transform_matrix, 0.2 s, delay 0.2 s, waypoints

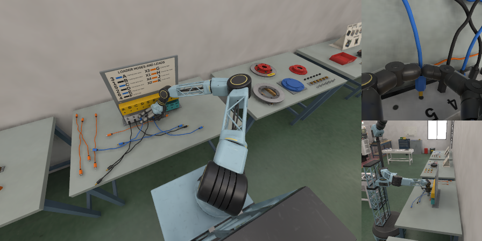R 734 86 48, 3 46 -89, -2 89 46, 0, tips 0 -14 159, 30 115 165, 0 9 161, -30 110 168. Base. Camera 9 172 915, 57 -25 -78, -41 -91 0
matrix: -0.999 -0.017 0.034 0.734 0.000 0.889 0.458 0.086 -0.038 0.458 -0.888 0.048; gripper: 0.000; thumb: 0.000 -0.014 0.159; index: 0.030 0.115 0.165; middle: 0.000 0.009 0.161; ring: -0.030 0.110 0.168
base: 0.000 0.000 0.000

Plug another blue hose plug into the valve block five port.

matrix: -0.999 -0.017 0.034 0.733 0.001 0.889 0.458 0.087 -0.038 0.457 -0.888 0.049; thumb: 0.000 -0.001 0.150; index: 0.030 0.111 0.168; middle: 0.000 -0.011 0.148; ring: -0.030 0.108 0.169
base: 0.000 0.000 0.001
